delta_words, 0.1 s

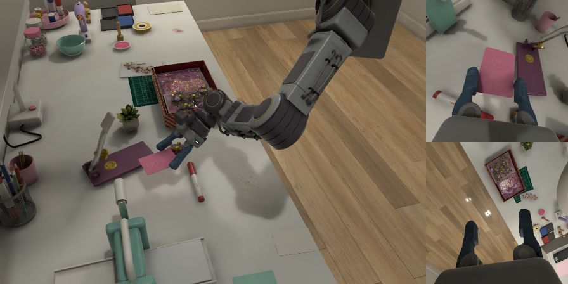R 52 286 1199, -15 98 -16, -99 -15 -3, 72. L -113 689 744, -71 58 -40, -49 -1 87, 62. Base. Camera 775, 0 66 76, 100 0 0

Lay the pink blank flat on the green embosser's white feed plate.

R right 0 tipaway 0 L right 27 up 11 near 68 cw 3 close 6 B500500500
